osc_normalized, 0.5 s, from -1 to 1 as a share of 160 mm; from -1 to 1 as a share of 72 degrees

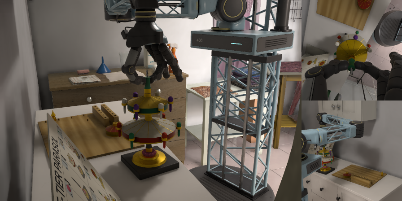R 693 218 1071, 0 0 -100, -100 -7 -1, 12, tips 0 -19 157, 30 112 167, 0 16 160, -30 110 168. Base. Camera 1204 899 1283, -58 -76 -30, -79 61 -2

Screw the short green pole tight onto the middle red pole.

[0.001, 0.007, 0.002, 0.003, 0.001, -0.592, 1.00, 0.000, 0.000, 0.000, 0.000, -0.076, 0.041, 0.000, 0.000, 0.000, 0.000, -0.068, 0.037, 0.000, 0.000, 0.000]
